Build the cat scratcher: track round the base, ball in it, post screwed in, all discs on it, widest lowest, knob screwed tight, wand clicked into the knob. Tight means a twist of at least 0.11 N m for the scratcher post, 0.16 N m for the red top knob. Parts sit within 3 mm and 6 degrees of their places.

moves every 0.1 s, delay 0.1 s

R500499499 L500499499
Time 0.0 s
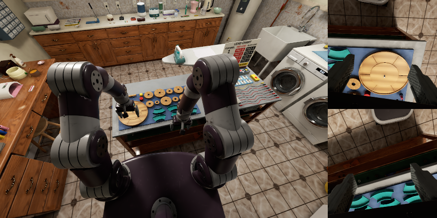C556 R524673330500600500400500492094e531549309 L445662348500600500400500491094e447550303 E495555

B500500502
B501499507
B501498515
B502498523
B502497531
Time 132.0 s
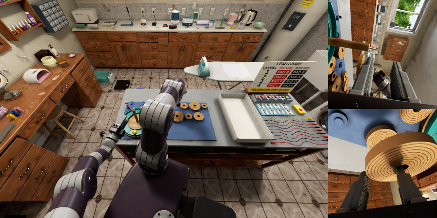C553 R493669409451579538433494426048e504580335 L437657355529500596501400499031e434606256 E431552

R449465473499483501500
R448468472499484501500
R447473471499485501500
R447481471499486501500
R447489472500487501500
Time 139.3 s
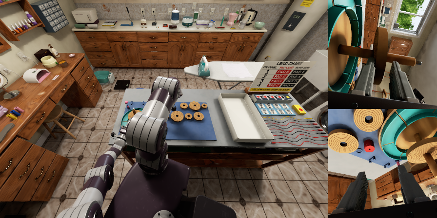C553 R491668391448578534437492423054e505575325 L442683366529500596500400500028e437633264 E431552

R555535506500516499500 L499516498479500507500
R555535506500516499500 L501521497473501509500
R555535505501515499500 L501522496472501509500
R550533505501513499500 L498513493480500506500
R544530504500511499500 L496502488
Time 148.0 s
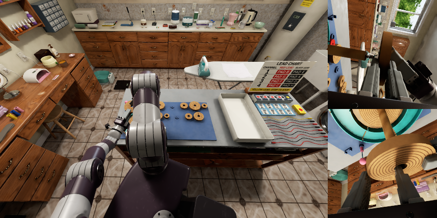C553 R445654385441579516464492407044e485565321 L441657368530500596500400500016e437608265 E431552

hold
L500499498
hold
L500500499
L501505499
L502511498
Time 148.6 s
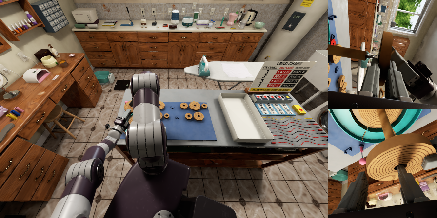C553 R445654385441579516464492407053e485565321 L441657368530500596500400500015e437609265 E431552

L502512498
L501510498
hold
L500500499
hold
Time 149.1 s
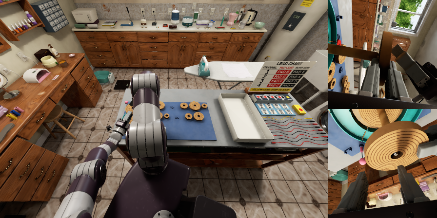C553 R445654385441579516463492407053e485565321 L442662368530500596500400500015e437613265 E431552

hold
hold
hold
L501499498
R502499498 L502498498
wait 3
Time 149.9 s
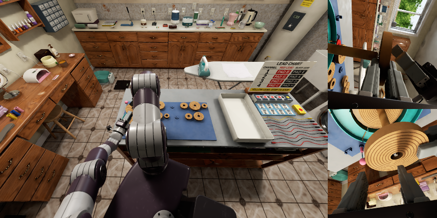C553 R446654385441579516463492407053e485565321 L442662368530500596500400500015e437613265 E431552

L500501499500500500495
R500498499 L499504499
L500505498
L500505498
L501503498
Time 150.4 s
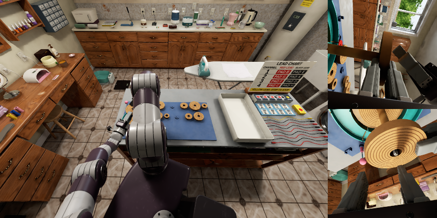C553 R445654385441579516464492407053e485565321 L442665368530500596500400500015e437615265 E431552

hold
hold
L500499499
R502498499 L500500499
R511494500 L500506499
R522490503500501500500 L501514498
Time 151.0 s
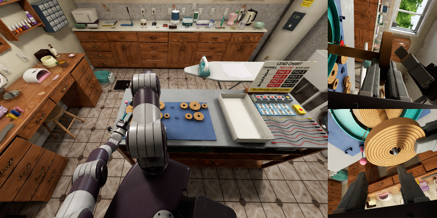C553 R447653385441579516463492407053e486565320 L442666368530500595500400500015e437616265 E431552

R537494508500508500500 L501523498
R549501512500517500497 L501528499
R558509514500524500500 L500527499
R563515516501529500500 L500523498
R565521516500532500500 L500516498
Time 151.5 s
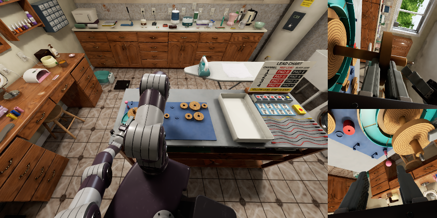C553 R474655392449578535435491424050e494565319 L442680368530500595500400500015e436630265 E431552

R565524516500535499500 L500510498500500500513
R565525515500537499500
R566525514500538499500 L500503498498499501500
R567525514500539499500 L500510499488499504500
R568526513500540499500 L501520498476500508500
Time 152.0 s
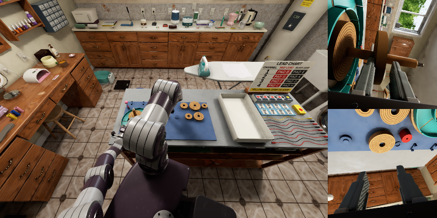C553 R509669401480579558402490480050e502574321 L442685368529508595502400508028e437630266 E431552

R568525513500541498500e512522514 L501524498469501510500
R567524512500540498500e512523519 L500524496470501509500
R567525510500539498500 L497513492481500506500
R567525509501538498500 L495501487
R566523509501537499500 L495492484
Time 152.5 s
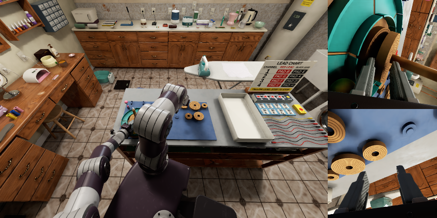C553 R545683408523579557413490549050e510587330 L441693365526547584514412545028e437616268 E431552

R563523508501534499500 L496488483501500500503
R557522508500529498500 L497477488505500498500
R549522507500524498500 L498465492511500496500
R537522504501518499500 L498455493517500494500
R524520502501513499500 L498450492521500492500
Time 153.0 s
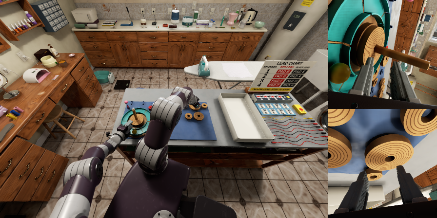C553 R573696412547579539447491584050e520603344 L439679358527534590510406532031e435605264 E431552

R512511500501507499500e503523505 L497450492522500493500e497496496
L497454493520500494500e497493494
R500499499500501499500 L497461493516501496500e498494495
L498468494512501497500e499495496
L499481497507500498500e499499498
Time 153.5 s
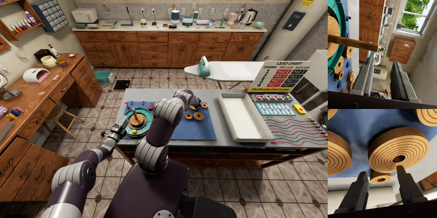C553 R576700413550579535453491588050e521609345 L438658355529503596501400503031e434601260 E431552

hold
R499499499
L499499498501500500500
hold
hold
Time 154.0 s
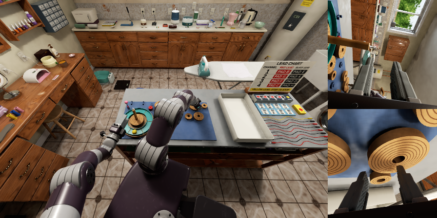C553 R576700413551579535453491588050e521609345 L438656355529500596500400500031e433601260 E431552

L500499499
hold
R499499499
hold
R499498499
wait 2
R498501500
R497503500
R497505500
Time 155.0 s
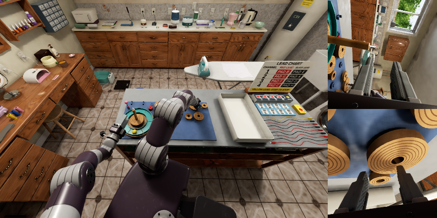C553 R575701413551579535453491588050e521610346 L438656355529500596500400500031e433601260 E431552

R499505499
R500504499
R500503499
hold
hold
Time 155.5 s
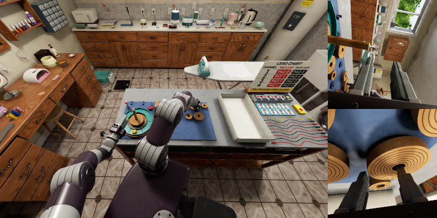C553 R575703413551579535453491588050e521612346 L438656355529500596500400500031e433601260 E431552

R499499499501499500497
hold
R500499498500500500500
hold
R499499499500500500497
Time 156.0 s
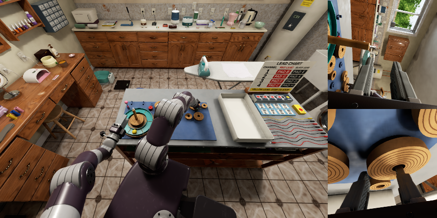C553 R575703413550579536452491587047e521612346 L438656355529500596500400500031e433601260 E431552

hold
R499498499500500500497
hold
R500499498500500500497
hold
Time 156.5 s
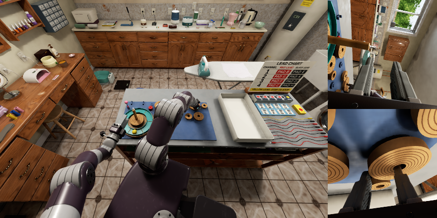C553 R575703413550579536452491587040e521612346 L438656355529500596500400500031e434601260 E431552

hold
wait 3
R500489499
R498478499500499500500
R491469498500494500500
R482465496500487500500
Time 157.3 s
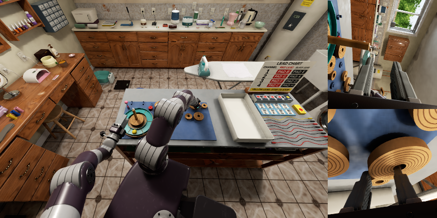C553 R574698413550579537451491586040e520604344 L438656355529500596500400500031e433601260 E431552

R467466494500481500500
R452471491500476500500
R443476490500473501500
R441478489500470501500
R439478489500468501500
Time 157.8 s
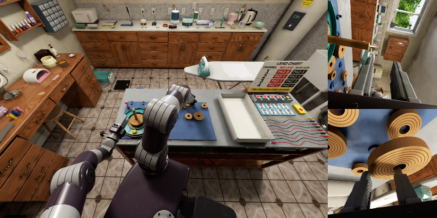C553 R552682410532578554420491560040e511587331 L438656355529500596500400500031e434601260 E431552

R439478488499466501500
R438478487499465501500
R438478487499464501500
R438477486500463501500 L500499499
R438477485500463502500
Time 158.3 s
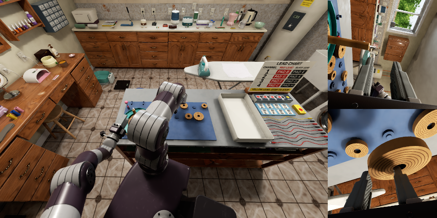C553 R520670404495578562400492501040e504574322 L438656355529500596500400500031e434601260 E431552

R438477485499464502500
R438477484499464501500
R439477483500464501500
R439478482500466501500
R439480482499468501500
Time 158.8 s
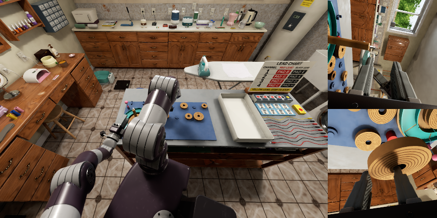C553 R487658396458579546420492441040e497565319 L438656355529500596500400500031e434601260 E431552

R440484482499469501500
R442489483500472501500
R445493483500476501500
R452496485500483501500
R460498488500489501500
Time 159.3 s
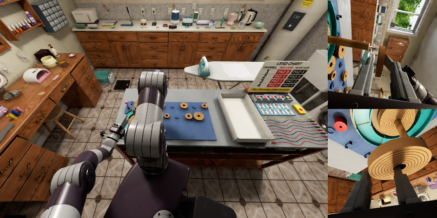C553 R457653387442579520457491410040e488563321 L438656355529500596500400500031e434601260 E431552

R472501491
R482503494500498501500
R491502496
R497500498
hold
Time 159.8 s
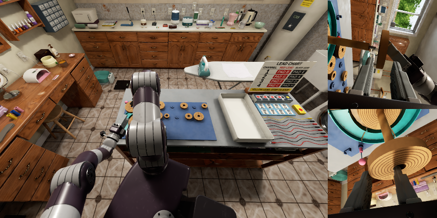C553 R445654384441579516463491407040e485564321 L438656355529500596500400500031e434601260 E431552

hold
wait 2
L504499510
L507500521500500500497
R500499499501500500500 L508500525
L506500523
